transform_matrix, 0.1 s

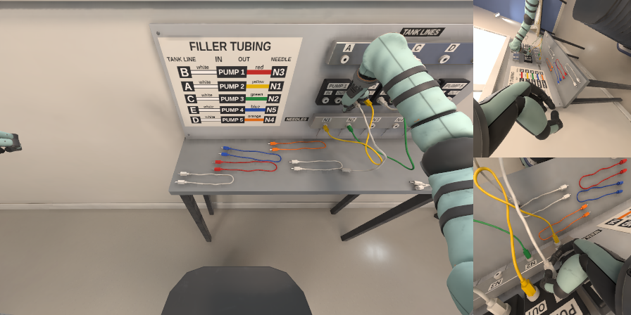R 641 -426 1076, 40 -71 -57, 5 64 -76, 3, tips 15 27 90, 17 48 92, 5 38 53. L 343 442 1156, 45 12 -88, -26 97 0, 0, tips 15 -30 90, 16 -48 92, 6 -37 62. Base. Head 0 43. Camera 131 1 1380, 65 0 -76, 0 -100 0
right matrix: -0.916 0.052 0.399 0.641 -0.275 0.643 -0.715 -0.426 -0.294 -0.764 -0.574 1.076; gripper: 0.003; thumb: 0.015 0.027 0.090; index: 0.017 0.048 0.092; middle: 0.005 0.038 0.053
left matrix: -0.854 -0.258 0.452 0.343 -0.228 0.966 0.122 0.442 -0.468 0.001 -0.884 1.156; gripper: 0.000; thumb: 0.015 -0.030 0.090; index: 0.016 -0.048 0.092; middle: 0.006 -0.037 0.062
base: 0.000 0.000 0.000
head: 0.000 0.749

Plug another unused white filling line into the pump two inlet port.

right matrix: -0.911 0.052 0.410 0.647 -0.283 0.643 -0.712 -0.426 -0.301 -0.764 -0.571 1.075; gripper: 0.000; thumb: 0.016 0.045 0.080; index: 0.019 0.032 0.080
left thumb: 0.015 -0.030 0.089
